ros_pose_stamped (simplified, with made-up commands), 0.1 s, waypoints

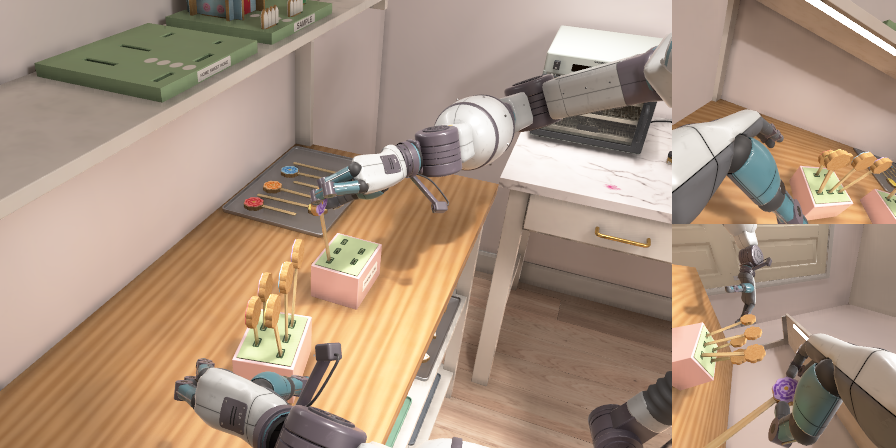R 742 -61 234, 87 9 -49, 23 80 56, 24, tips 24 26 133, 25 90 135, 8 52 83. L 778 296 162, -2 -82 -57, -100 2 0, 119, tips 21 14 152, 30 -130 154, 6 -130 154. Base. Camera 622 886 786, 7 -85 -53, -99 -11 3
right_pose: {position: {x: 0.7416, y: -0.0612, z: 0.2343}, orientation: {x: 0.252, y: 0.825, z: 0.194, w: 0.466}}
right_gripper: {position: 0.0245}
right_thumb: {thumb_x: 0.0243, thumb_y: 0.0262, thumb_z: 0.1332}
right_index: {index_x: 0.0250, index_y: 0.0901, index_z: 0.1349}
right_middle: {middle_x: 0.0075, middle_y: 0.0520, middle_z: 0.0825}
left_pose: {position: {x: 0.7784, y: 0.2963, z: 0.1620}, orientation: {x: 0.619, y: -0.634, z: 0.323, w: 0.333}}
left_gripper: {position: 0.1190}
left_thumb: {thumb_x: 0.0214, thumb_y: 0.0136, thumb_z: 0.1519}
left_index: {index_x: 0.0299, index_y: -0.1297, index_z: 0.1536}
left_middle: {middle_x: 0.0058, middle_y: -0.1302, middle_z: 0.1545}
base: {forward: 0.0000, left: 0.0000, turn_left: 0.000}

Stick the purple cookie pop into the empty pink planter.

right_pose: {position: {x: 0.7407, y: -0.0632, z: 0.2282}, orientation: {x: 0.256, y: 0.823, z: 0.198, w: 0.467}}
right_gripper: {position: 0.0102}
right_thumb: {thumb_x: 0.0251, thumb_y: 0.0308, thumb_z: 0.1320}
right_index: {index_x: 0.0255, index_y: 0.0849, index_z: 0.1338}
right_middle: {middle_x: 0.0075, middle_y: 0.0523, middle_z: 0.0831}
left_pose: {position: {x: 0.7792, y: 0.2960, z: 0.1628}, orientation: {x: 0.617, y: -0.635, z: 0.323, w: 0.334}}
left_thumb: {thumb_x: 0.0213, thumb_y: 0.0135, thumb_z: 0.1519}
left_index: {index_x: 0.0300, index_y: -0.1295, index_z: 0.1536}
left_middle: {middle_x: 0.0058, middle_y: -0.1300, middle_z: 0.1545}
base: {forward: 0.0002, left: 0.0001, turn_left: 0.000}
